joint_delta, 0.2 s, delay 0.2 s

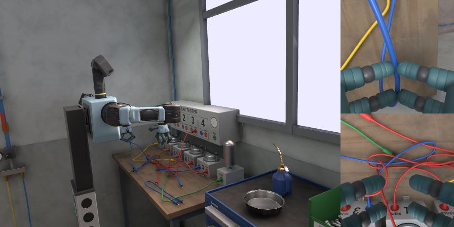R joints 87 28 -94 109 86 -86 -8, 399 -42 201, -1 0 -100, 1 100 0, 23, tips 18 -20 109, 19 20 109, -19 20 109, -19 -20 109. L joints 60 104 -88 121 82 -64 10, 303 444 122, 0 -1 -100, -99 16 0, 1, tips 19 7 109, 19 -10 109, -19 -8 108, -19 8 109. Torso joints 825. Base. Camera -234 -1498 674, 42 89 -17, 89 -44 -7

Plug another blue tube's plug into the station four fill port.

R500500500500500500500499t500500500i500501500m500500500r500500500 L423443404335507680361499t500495497i500507495m500506496r500493496 B500500500
